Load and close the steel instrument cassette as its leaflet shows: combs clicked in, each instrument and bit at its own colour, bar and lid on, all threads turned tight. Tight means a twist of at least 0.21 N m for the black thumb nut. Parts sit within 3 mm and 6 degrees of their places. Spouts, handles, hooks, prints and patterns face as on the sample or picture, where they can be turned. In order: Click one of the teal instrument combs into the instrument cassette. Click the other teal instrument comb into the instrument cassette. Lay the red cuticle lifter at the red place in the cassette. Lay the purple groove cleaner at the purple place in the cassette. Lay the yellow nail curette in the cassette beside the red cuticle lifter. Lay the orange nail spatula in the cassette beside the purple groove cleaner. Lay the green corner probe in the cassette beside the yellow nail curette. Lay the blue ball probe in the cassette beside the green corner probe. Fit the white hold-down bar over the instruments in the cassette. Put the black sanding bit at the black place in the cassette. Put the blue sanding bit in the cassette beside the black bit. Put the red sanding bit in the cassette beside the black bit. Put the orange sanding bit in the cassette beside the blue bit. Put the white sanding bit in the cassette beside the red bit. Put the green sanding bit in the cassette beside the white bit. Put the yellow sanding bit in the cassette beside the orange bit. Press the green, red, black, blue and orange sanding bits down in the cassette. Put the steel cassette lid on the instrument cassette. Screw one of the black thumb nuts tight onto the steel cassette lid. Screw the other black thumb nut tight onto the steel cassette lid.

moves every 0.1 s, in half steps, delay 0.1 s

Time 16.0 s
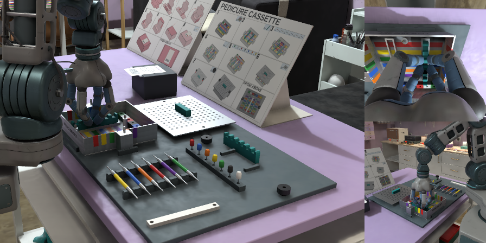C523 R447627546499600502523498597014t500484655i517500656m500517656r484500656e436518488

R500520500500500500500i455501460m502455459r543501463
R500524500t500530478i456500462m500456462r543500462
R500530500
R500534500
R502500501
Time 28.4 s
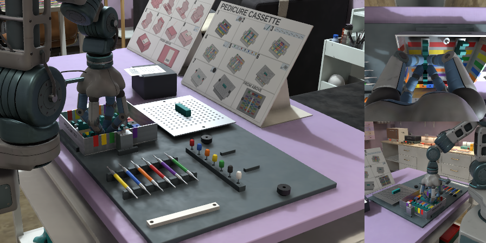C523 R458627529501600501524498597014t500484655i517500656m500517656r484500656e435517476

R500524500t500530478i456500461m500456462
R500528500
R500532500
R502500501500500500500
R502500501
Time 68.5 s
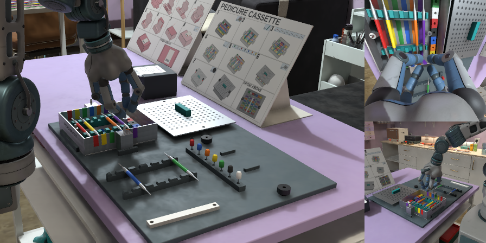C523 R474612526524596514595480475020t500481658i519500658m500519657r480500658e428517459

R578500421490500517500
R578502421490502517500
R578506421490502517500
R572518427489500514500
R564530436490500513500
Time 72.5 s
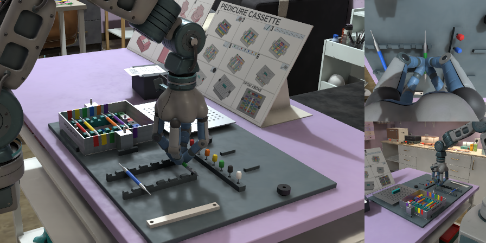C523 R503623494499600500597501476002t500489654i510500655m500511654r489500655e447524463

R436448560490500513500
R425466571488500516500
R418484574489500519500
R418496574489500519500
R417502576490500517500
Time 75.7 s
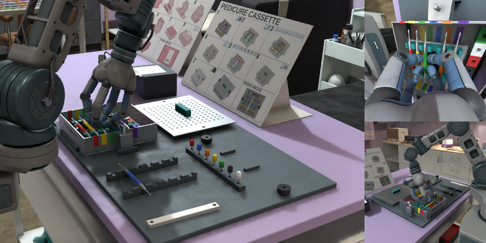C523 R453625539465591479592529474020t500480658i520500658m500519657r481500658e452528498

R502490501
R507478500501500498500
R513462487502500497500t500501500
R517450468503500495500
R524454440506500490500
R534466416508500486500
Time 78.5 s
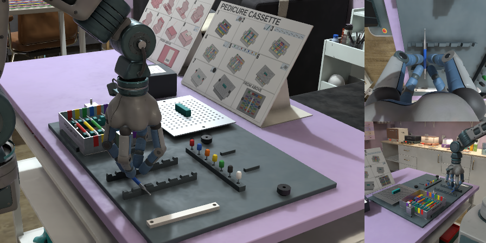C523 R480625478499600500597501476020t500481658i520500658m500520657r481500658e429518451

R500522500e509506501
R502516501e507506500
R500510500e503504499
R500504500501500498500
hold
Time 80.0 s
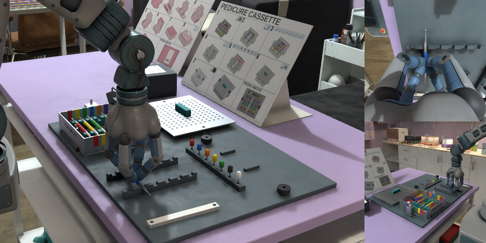C523 R480629478500600500597500476002t500490654i510500655m500511654r490500655e430519451

Rt500519488i470500477m500471478
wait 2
R500494500
R500482504
R495458516
R490442529
R480438553
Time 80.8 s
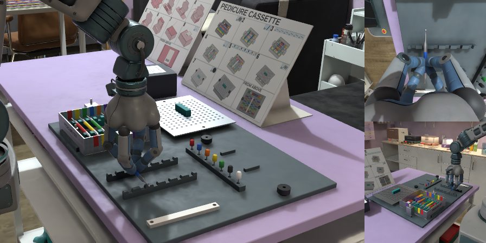C523 R479621481500600500597500476002t500490654i510500655m500511654r490500655e426518450

R470448578
R464466595
R463484601
R462494603
R462500603
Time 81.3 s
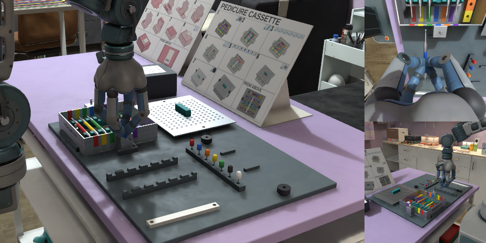C523 R470613505500600500597500476002t500490654i510500655m500511654r490500655e427517455

R462502603500500500500
R462502603
R463508597
R466514587
R472522570
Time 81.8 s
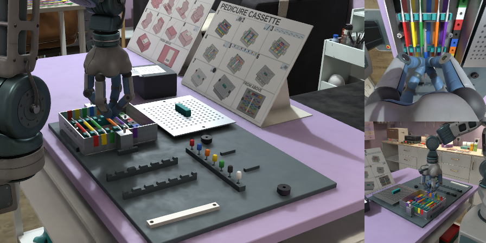C523 R460615531501600499597499476002t500490654i510500655m500511654r490500655e434518472

R480526553
R487526534
R493522519
R497514510
R500508504
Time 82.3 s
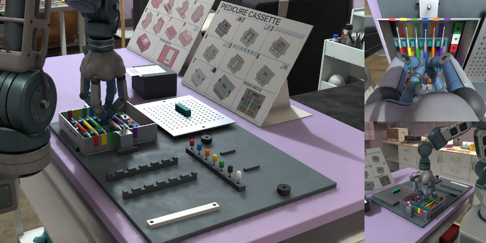C523 R457621540500600500597499476002t500490654i510500655m500511654r490500655e436520481

R499504502
hold
hold
hold
R500506500500498500500
R501512498e499510502
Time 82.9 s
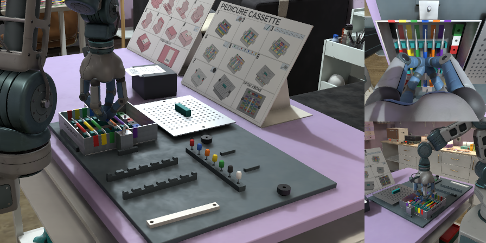C523 R457622540500600500597500476002t500490654i510500655m500511654r490500655e436520481

R501514498500498500500
R499510497t500518488m500471479
Rt500513492i478500485m500479486r522500485
Rt500501499i495500496m500495497r505500496
R500500500t500492503i507500502m500507503r493500502
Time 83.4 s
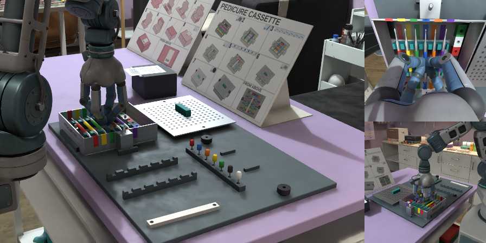C523 R457624540500600500597500477002t500489655i510500655m500511654r490500655e436522482

Rt500491503i509500502m500509503r491500502
Rr491500503
Rr495500501
Rt500496501m500504501r497500501
Ri504500502m500505502
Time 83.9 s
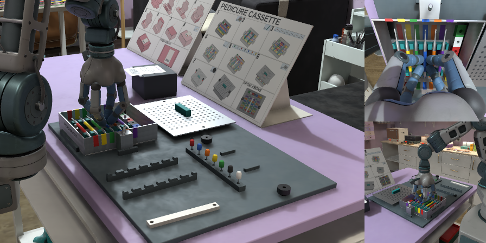C523 R457624540501600500597500477015t500483657i517500656m500517656r482500657e436521482

hold
Rt500496502m500505502r497500501
Ri505500502m500506502
R498496499t500496502r496500501
R499486497i506500503m500506503r496500502
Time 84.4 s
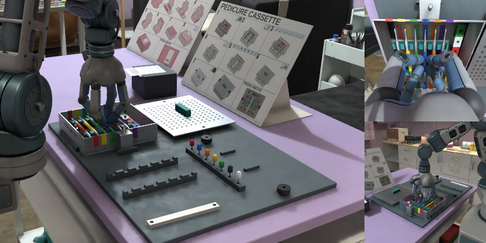C523 R457623540501600500597500477018t500481657i519500657m500519657r481500657e436521481

R504470489499494502500t500496502m500505502
R515456474500486500500t500500501i499500500m500499500r501500500
R529454452500478500500t500496499i503500499m500503499r496500499
R538468429500470500500
R544482419500462500500
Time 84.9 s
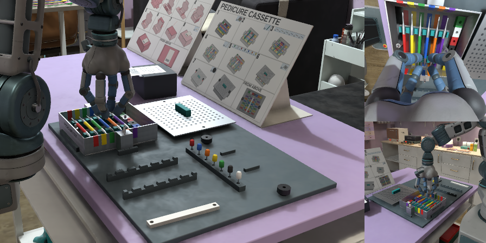C523 R462614530500600500600500493029t500476658i524500658m500524658r476500657e434519471

R545492417500460500500i502500499
R546496420497460501500
R546500420497460501500
R547500418498460499500
R545500417500460500500
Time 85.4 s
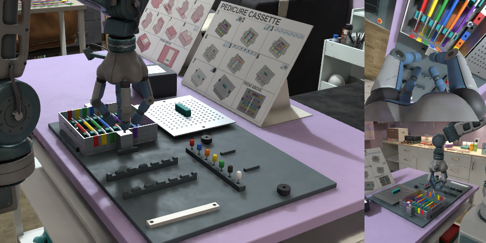C523 R475613506500600500595500533032t500474658i526500657m500525658r474500657e431518459

R545500417500460500500
R545500417498460499500
R545500417498460499500
R547500418498460499500
R547500418498460499500
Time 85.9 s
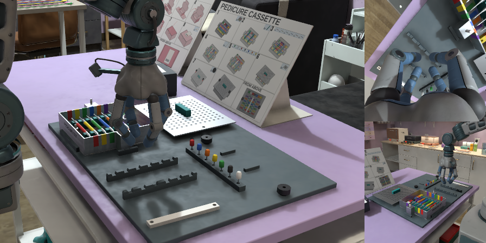C523 R486613487500600500579500561032t500474658i526500657m500525658r474500657e430518453

R545500417498460499500
R545500417500462500500
R545504417500460500500
R544512419499460497500
R543522421499462497500e528516477
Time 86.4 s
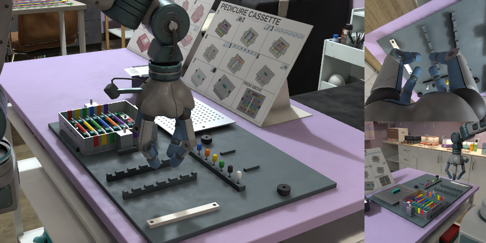C523 R498614465500600501552500585032t500474658i526500657m500525658r474500657e434520448

R539532430498466499500
R532540442498472499500
R524540461498480499500
R514532476498488499500
R508522486501494498500
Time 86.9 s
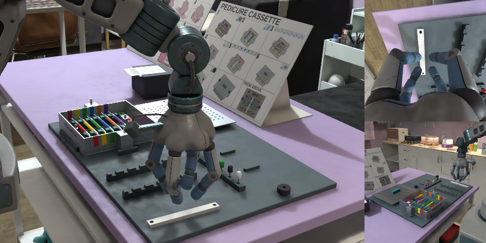C523 R506623451499600500531500595032t500474658i526500657m500525658r474500657e443524445

R504514493501496498500
hold
R500502500
hold
hold
R498508499
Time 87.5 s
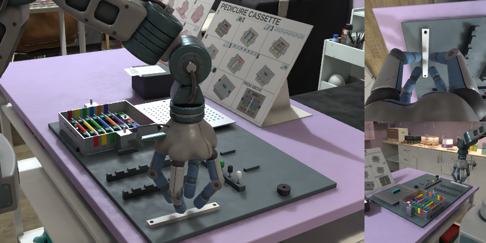C523 R506625450500600500530500596032t500474658i526500657m500525658r474500657e444525444

R498518499
R500524500
R499522502
R499516502
R500510500
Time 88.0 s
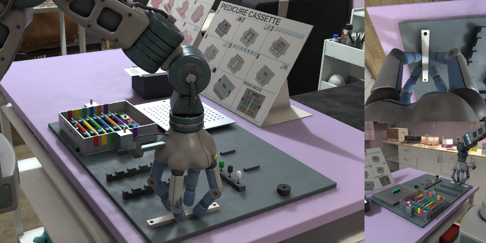C523 R506631450500600500530500595032t500474658i526500657m500525658r474500657e446526444

hold
hold
Rt500505500i496500500m500494500r505500500
R500500500
Rt500505500i496500500
Rt500501500i499500500m500498499r501500500
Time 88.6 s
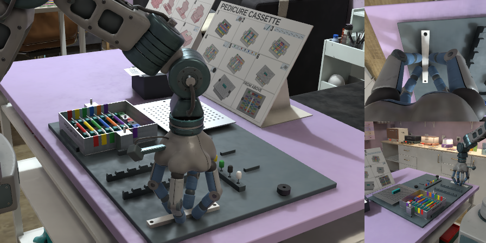C523 R506631450500600500530500595024t500478658i523500657m500521658r478500657e446526444

Rt500505498i493500497m500492496r507500497
R500502500
R500504500t500505498i493500497m500492497r508500497
R500506500m500494498
Rt500503498i495500498m500493497r506500497
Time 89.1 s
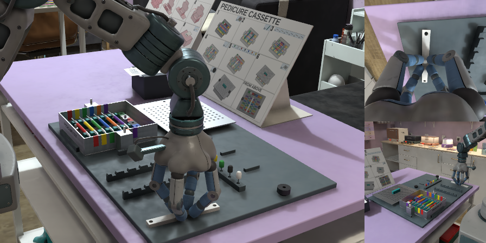C523 R506631450500600500530499595014t500483656i518500655m500516656r482500656e446526444

Rt500504498i493500497m500492496r507500496
Rt500504498i492500497m500491496r509500496
Rt500505498i491500496m500490495r510500496
Ri490500496m500488495r511500495
Rt500506497i489500495m500487494r512500494
Rt500507496i488500494m500486493r513500493
Rt500508496i487500493m500485492r515500493
Rt500509496i485500492m500484491r516500492
Rt500510495m500483490r517500491
Ri483500491m500482490r518500490
Rt500511494i482500490m500480489r519500489
Rt500512494i481500489m500479488r520500489
Rt500512493i480500488m500478487r521500487
hold
Rt500514492i478500487m500476486r523500486
Rt500515492i477500486m500475485r524500485
Rt500515491i476500485m500474484r525500484
Rt500516491i475500484m500473483r526500484
Ri474500484m500472482r527500483
Rt500517490i473500483m500471481r528500482
Rt500518489i472500481m500470480r529500481
Rt500519489i471500481m500469479r530500480
R500504500
R500496500
R498482503
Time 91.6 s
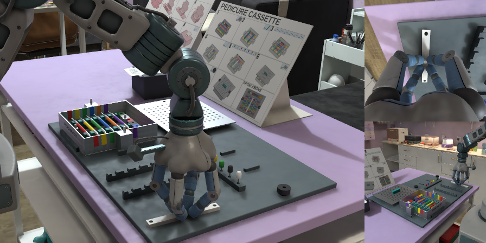C523 R506631450500600501530499595014t500484655i517500656m500516656r483500656e446526444

R493456512
R485438526
R472432546
R460436567499498502500
R452454583
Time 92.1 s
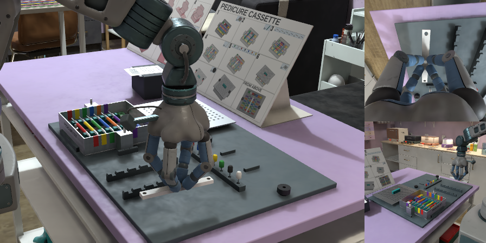C523 R501616459501600500529500596014t500484655i517500656m500516656r483500656e436521447

R447474592499498502500
R445490595
R444498597500498500500
R444500597
R444500597502498501500
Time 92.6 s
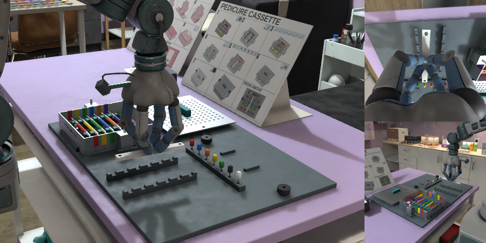C523 R486612484501600499528501596014t500484655i517500656m500516656r483500656e429518452

R444500597501496503500
R444500597
R444502597502498501500
R444500597502498501500
R445500595
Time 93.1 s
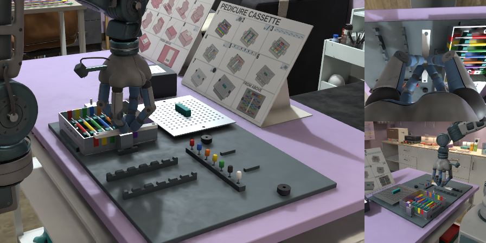C523 R470612512500600499526501597014t500484655i517500656m500516656r483500656e430517459

R445500595500498500500e512508547
R447504592e511512548
R451508582502498501500
R461512570
R469516556502498501500
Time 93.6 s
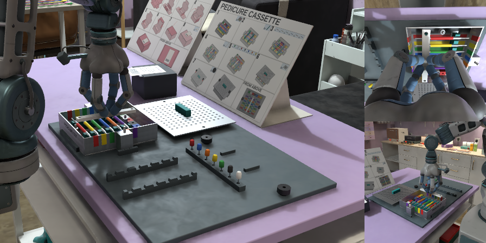C523 R458614533500600499525501597014t500484655i517500656m500516656r483500656e433519472

R478518536
R488516523
R495514513
R497508505
hold
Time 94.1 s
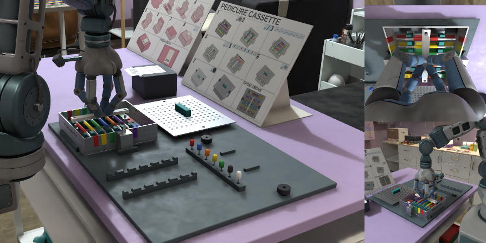C523 R455618539500600499524501597014t500484655i517500656m500516656r483500656e434520478

hold
hold
R500504500500498500500
R502508501500496500500
R502510501500496500500
R502512501
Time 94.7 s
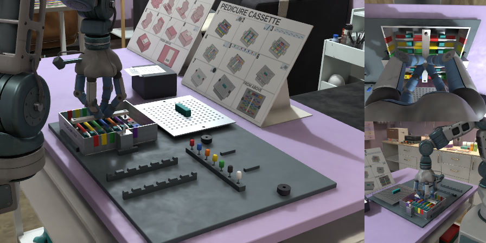C523 R455619539500600499522500597014t500484655i517500656m500516656r483500656e435521478

R500512500501498498500
R500510500
R500510500
R500508500
R500506500
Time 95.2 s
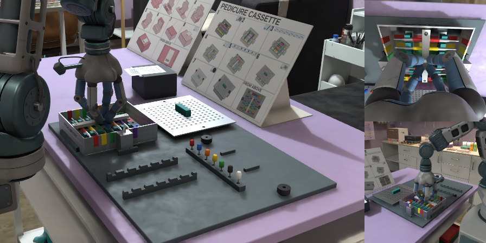C523 R455622539501600500521500598014t500484655i517500656m500516656r483500656e435521480

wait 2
Rt500518489i472500481m500470480r529500481
Rt500510494i482500489m500481488r519500489
Rt500498500i498500498m500498498r503500498
Rt500491502i507500502m500509501r493500501
Rt500490503i509500503m500510502r491500502
Rt500491502i510500503m500511502r490500502
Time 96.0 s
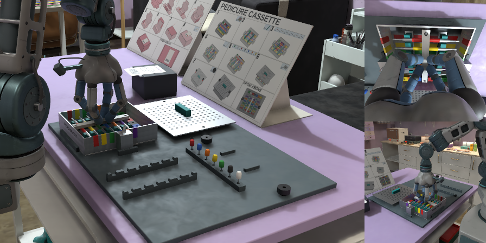C523 R455622539501600500521500598026t500476657i522500657m500522656r478500656e435521480

Rt500497500i508500501m500505501r494500501
Rt500501500i502500500m500501500r499500500
R500496500t500501500i499500500
R500486500t500501500
R504474498i498500500r501500500
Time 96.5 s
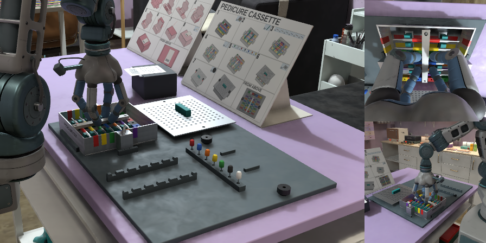C523 R455621539501600500521500598033t500474658i527500658m500526657r474500657e435521479

R513466489
R528464480t500505500i494500500m500495500r504500500
R553472462r505500500
R575482449t500505500i494500500m500495500
R587492440499502502500t500503500m500496500r505500500
